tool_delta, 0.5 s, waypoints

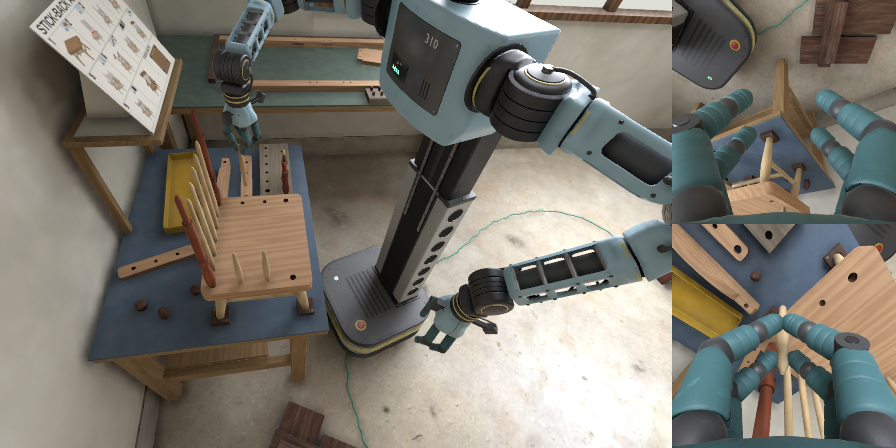R -204 606 763, 0 100 0, 82 0 -57, 0, tips 19 -8 130, 19 6 130, -19 10 132, -19 -12 131. L 280 731 300, -19 98 7, -33 0 -94, 50, tips 19 33 131, 19 -33 131, -19 -33 131, -19 33 131. Base. Camera 1595, 7 77 63, 100 -9 0

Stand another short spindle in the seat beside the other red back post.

R455525518500499500500t500501499i500497499m500493498r500507498 L500500500500500500499t500500500i500500500m500500500r500500500 B500500500
